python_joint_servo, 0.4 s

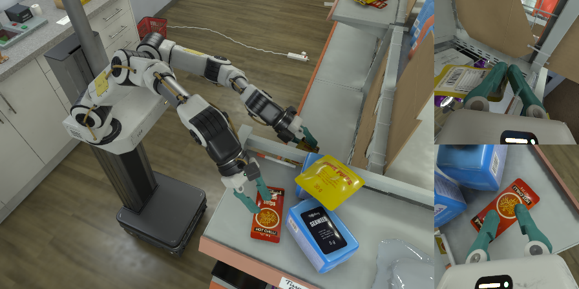R joints -17 41 -52 62 -138 -45 -15, 675 -316 394, 68 -21 -71, -29 -96 0, 24. L joints 10 99 115 63 26 -59 138, 736 -21 283, 89 -9 -44, 44 -4 90, 1. Torso joints 801. Camera 743 -625 961, -30 56 -77, 90 43 -4
right.servo_j([-0.295, 0.721, -0.911, 1.085, -2.410, -0.792, -0.256])
right.gripper.move(0.024)
left.servo_j([0.179, 1.731, 2.012, 1.094, 0.445, -1.036, 2.404])
left.gripper.move(0.001)
torso.move(0.801)

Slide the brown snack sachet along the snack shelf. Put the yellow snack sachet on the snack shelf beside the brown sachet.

right.servo_j([-0.296, 0.723, -0.915, 1.082, -2.412, -0.795, -0.248])
left.servo_j([0.131, 1.901, 1.986, 0.975, 0.256, -0.864, 2.486])
left.gripper.move(0.000)
